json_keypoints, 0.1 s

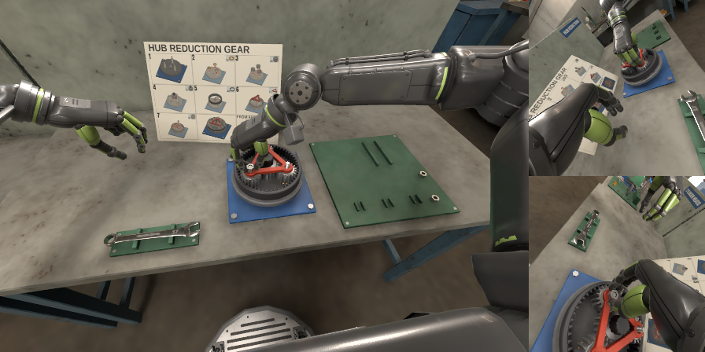R 451 -33 106, 1 -1 -100, 21 98 -1, 10, tips 14 34 124, 24 59 126, 6 58 125, -10 41 57, -22 41 52. L 478 222 170, 6 -17 -98, -34 93 -18, 26, tips 15 -26 124, 23 -67 126, 6 -67 125, -10 -40 66, -21 -39 59. Base. Head -9 50. Camera 98 -12 489, 63 -10 -77, -16 -99 0
{"right": {"points": [449.9, -32.0, 226.4, 447.6, -48.1, 106.6, 453.9, -18.9, 106.2], "thumb": [14.1, 33.6, 124.0], "index": [23.7, 59.3, 125.7], "middle": [6.0, 57.6, 125.0], "ring": [-9.6, 41.2, 57.0], "little": [-21.5, 41.2, 51.8]}, "left": {"points": [471.2, 242.6, 288.6, 470.4, 243.5, 166.5, 485.7, 201.4, 174.5], "thumb": [15.0, -26.5, 124.3], "index": [23.3, -67.0, 125.6], "middle": [6.1, -67.1, 125.1], "ring": [-9.9, -40.1, 65.7], "little": [-20.9, -38.6, 59.3]}, "base": [0.0, 0.0, 0.000], "head": [-0.157, 0.874]}

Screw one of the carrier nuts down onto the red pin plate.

{"right": {"points": [450.2, -32.0, 225.4, 445.9, -42.6, 105.6, 455.2, -24.9, 105.3], "thumb": [16.2, 43.9, 121.1], "index": [22.2, 52.3, 123.6], "middle": [5.5, 53.9, 123.9], "ring": [-10.6, 42.1, 56.4], "little": [-21.4, 41.9, 51.3]}, "left": {"points": [471.7, 242.4, 288.6, 470.8, 243.6, 166.4, 486.1, 201.3, 174.5], "thumb": [15.0, -26.6, 124.4], "index": [23.3, -67.0, 125.7], "middle": [6.1, -67.9, 125.4], "ring": [-10.0, -39.9, 65.1], "little": [-20.6, -38.6, 59.4]}, "base": [-0.1, 0.0, 0.000]}
